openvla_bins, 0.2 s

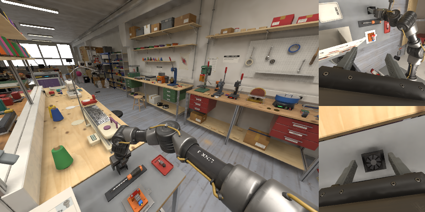R -247 368 675, -24 76 60, 72 -28 64, 78. L -380 150 246, 44 58 68, 77 -64 5, 70. Base. Camera 668, 0 -92 -40

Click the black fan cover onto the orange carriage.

129 142 135 128 128 128 170 128 128 128 128 128 128 162 128 128 128
